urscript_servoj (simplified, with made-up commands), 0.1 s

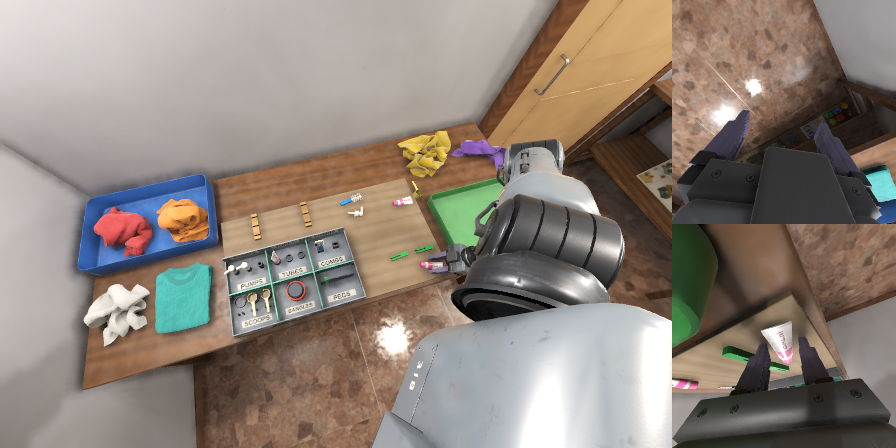R joints -10 66 -112 78 65 2 65, 10 -456 30, 55 25 -80, -41 91 0, 41. L joints -17 9 12 118 43 -107 39, 300 400 179, 0 0 -100, 100 0 0, 94. Torso joints 620. Base. Camera 190 -54 932, 21 -38 -90, -87 -48 0
right: servoj([-0.1799, 1.1518, -1.9529, 1.3583, 1.1337, 0.0379, 1.1328])
right: rq_move(144)
left: servoj([-0.2966, 0.1501, 0.2060, 2.0550, 0.7560, -1.8625, 0.6794])
left: rq_move(0)
set_torso([0.620])
set_base([0.000, 0.000, 0.0000])

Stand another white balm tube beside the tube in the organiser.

right: rq_move(198)
set_base([0.000, 0.000, 0.0003])
